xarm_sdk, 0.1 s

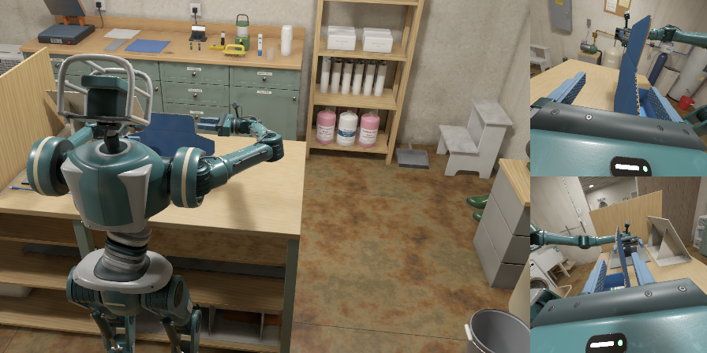R 560 -132 279, -1 100 1, 100 1 -1, 45. L 583 129 204, 0 -100 1, -100 0 1, 110. Base. Camera -1090 -533 1156, 83 7 -56, 10 -99 3
right.set_servo_cartesian([560.3, -132.0, 279.4, -34.6, -89.3, -54.7])
right.set_gripper_position(348)
left.set_servo_cartesian([582.8, 128.9, 203.9, 38.3, -89.5, 51.7])
left.set_gripper_position(847)
base.move(0.0, 0.0, 0.0)

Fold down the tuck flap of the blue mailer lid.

right.set_servo_cartesian([561.4, -120.9, 279.4, -67.2, -88.8, -22.6])
left.set_servo_cartesian([582.9, 129.0, 204.0, 37.6, -89.5, 52.5])
base.move(0.0, -0.2, 0.0)
